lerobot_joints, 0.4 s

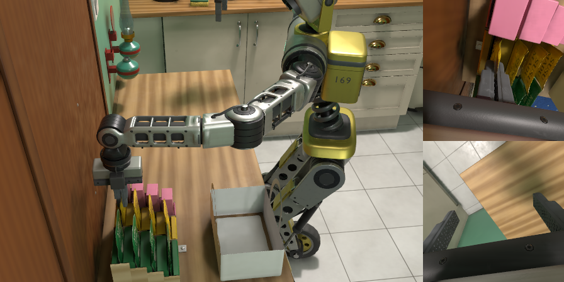R joints 146 66 -127 104 114 -101 33, 380 -349 308, 0 0 -100, 0 100 0, 110. L joints 103 70 -106 60 -85 88 -83, 450 573 164, 2 1 -100, -95 -31 -2, 2. Torso joints 397. Base. Camera 61 1336 949, 17 -79 -59, -98 -21 0
{"right_j1.pos": 146.4, "right_j2.pos": 66.1, "right_j3.pos": -127.2, "right_j4.pos": 104.3, "right_j5.pos": 113.7, "right_j6.pos": -100.6, "right_j7.pos": 33.2, "right_grip.pos": 100, "left_j1.pos": 103.4, "left_j2.pos": 70.1, "left_j3.pos": -105.9, "left_j4.pos": 59.6, "left_j5.pos": -84.8, "left_j6.pos": 88.5, "left_j7.pos": -82.8, "left_grip.pos": 2, "t1.pos": 397.0, "forward.pos": 0.0, "left.pos": 0.0, "turn_left.pos": 0.0}

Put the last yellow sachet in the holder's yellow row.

{"right_j1.pos": 146.4, "right_j2.pos": 66.1, "right_j3.pos": -127.2, "right_j4.pos": 104.3, "right_j5.pos": 113.7, "right_j6.pos": -100.6, "right_j7.pos": 33.2, "right_grip.pos": 100, "left_j1.pos": 103.4, "left_j2.pos": 70.4, "left_j3.pos": -105.8, "left_j4.pos": 59.9, "left_j5.pos": -84.8, "left_j6.pos": 88.1, "left_j7.pos": -82.8, "left_grip.pos": 19, "t1.pos": 397.0, "forward.pos": -0.1, "left.pos": 0.0, "turn_left.pos": 0.0}
